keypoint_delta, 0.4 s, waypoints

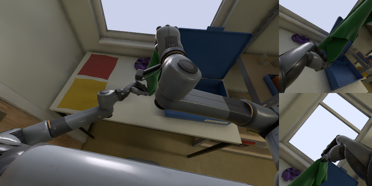R 71 260 386, 0 70 72, 0 -72 70, 0, tips 15 40 125, 24 48 124, 6 52 125, -13 47 121. L 44 526 361, 92 35 -16, -17 0 -99, 0, tips 17 -38 125, 24 -51 125, 6 -52 125, -13 -48 121. Base. Head 10 56. Camera 1479, 0 83 56, 100 0 0

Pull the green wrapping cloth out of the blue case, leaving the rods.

R570578527418525433422531448t506532486i499486494m500491495r500500500 L380431511476556535476548534t504470487i498519492m500510495r500500500 B500500500
